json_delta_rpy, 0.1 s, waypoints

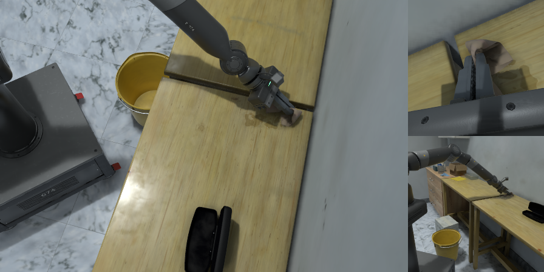R 755 -557 708, 46 -66 -60, -82 -57 0, 3. Camera 271 -885 1700, 22 34 -91, 86 -50 2

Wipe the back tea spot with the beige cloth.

{"arm": {"position": {"x": -11.0, "y": -21.5, "z": 0.0}, "rotation": {"roll": 0.1, "pitch": 0.2, "yaw": 0.2}, "grip": 0.00}}
